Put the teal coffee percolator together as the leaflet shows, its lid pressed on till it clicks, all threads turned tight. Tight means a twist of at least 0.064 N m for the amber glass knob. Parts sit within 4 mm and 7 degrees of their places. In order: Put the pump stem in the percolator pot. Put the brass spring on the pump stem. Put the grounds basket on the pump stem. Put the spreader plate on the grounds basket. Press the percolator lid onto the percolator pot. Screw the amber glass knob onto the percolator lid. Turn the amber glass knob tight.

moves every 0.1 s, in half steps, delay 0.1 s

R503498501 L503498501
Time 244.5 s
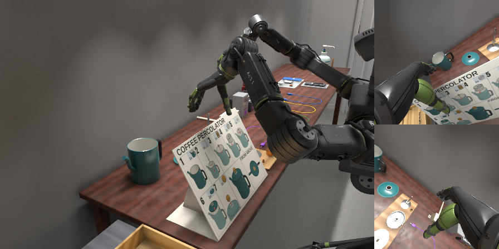C523 R545577577500600500412500548096t515488623i521606624m504606625r487607622l472604602e628567591 L514584476500600500588500452096t515512623i521394624m504394625r487393622l472396602e556579405

R503494501 L503494501
R503486501e500488500 L503484501e500488500
R504474500e501476502 L503472501e500474500
R504462500e501464502 L504462503e500464500
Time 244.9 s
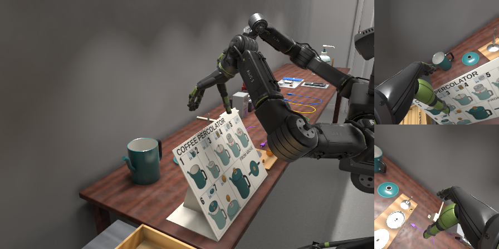C523 R545574577500600500412500548096t515488623i521606624m504606625r487607622l472604602e628564590 L514581476500600500588500452096t515512623i521394624m504394625r487393622l472396602e556576405

R504454503e499458498 L504454500e499458503
R503444501e497452495 L504442500e498452505
R504446500e497454495 L503446501e498452505
R504454500e499458498 L503454501e499456503
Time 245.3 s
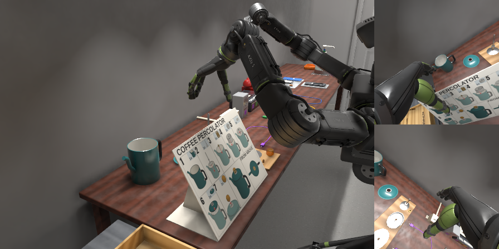C523 R545563577500600500412500548096t515488623i521606624m504606625r487607622l472604602e628554590 L514570476500600500588500452096t515512623i521394624m504394625r487393622l472396602e556566406

R503458501e500460500 L503458501e498460501
R503458501e500458500 L503456501e498460501
R503456501e500458500 L504456500e500458500
R503456501e498460501 L504456500e500458500
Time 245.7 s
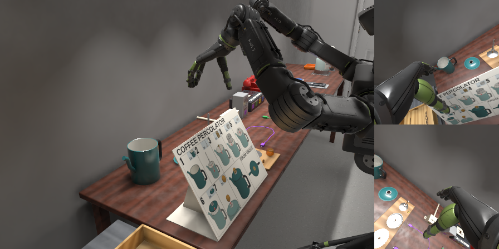C523 R545553577500600500412500548096t515488623i521606624m504606625r487607622l472604602e628544590 L514561476500600500588500452096t515512623i521394624m504394625r487393622l472396602e556557406

R504454500e497458499 L504454500e499456503
R504456500e500458500 L503454501e499456503
R503456501e500458500 L504456503e499458503
R504454503e499458498 L504454503e499456503
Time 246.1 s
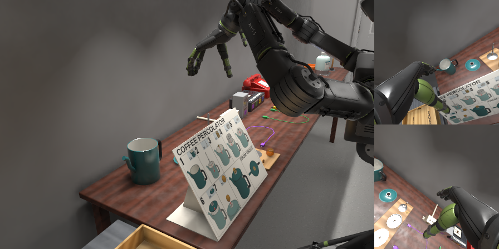C523 R545544577500600500412500548096t515488623i521606624m504606625r487607622l472604602e628535590 L514551476500600500588500452096t515512623i521394624m504394625r487393622l472396602e556547406

R504458500e499460498 L504458500e500458500
R504462500e498464501 L504460500e500462500
R503462501e499464503 L504462500e498462501
R504470503e500468504 L503470501e499466498
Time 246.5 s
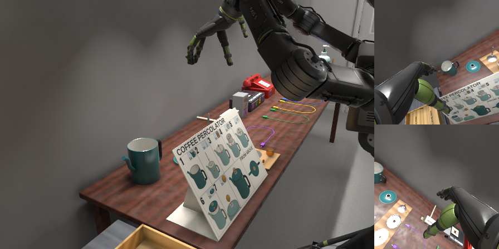C523 R545535577500600500412500548096t515488623i521606624m504606625r487607622l472604602e628526590 L514543476500600500588500452096t515512623i521394624m504394625r487393622l472396602e556538405

R504482503e500480504 L503480501e500480500
Le500492500
hold
hold
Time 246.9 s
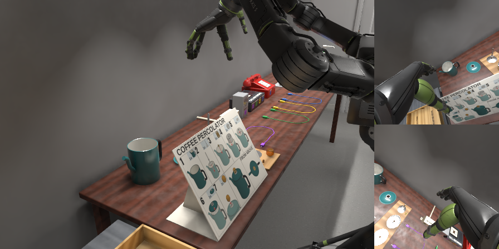C523 R545534578500600500412500548096t515488623i521606624m504606625r487607622l472604602e628524591 L514541476500600500588500452096t515512623i521394624m504394625r487393622l472396602e556536405

hold
R504496500
B501501502
B507507511
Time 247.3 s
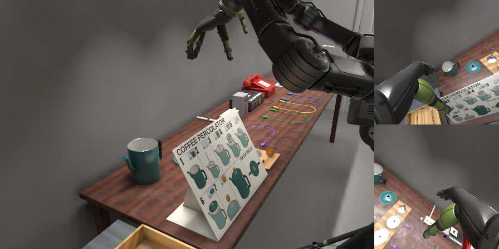C523 R545533577500600500412500548096t515488623i521606624m504606625r487607622l472604602e628524591 L514540476500600500588500452096t515512623i521394624m504394625r487393622l472396602e556536404

B516517525
B525527539
B532535551
B538541559
